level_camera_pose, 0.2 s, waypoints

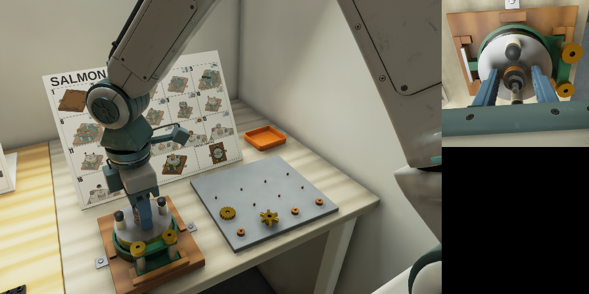R -146 404 414, 1 100 0, 50 -1 -87, 44. Base. Camera 1268, 0 53 85, 100 1 0
R463601353501600500550499413044 B500500500

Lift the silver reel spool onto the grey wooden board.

R463601353501600500550499413022
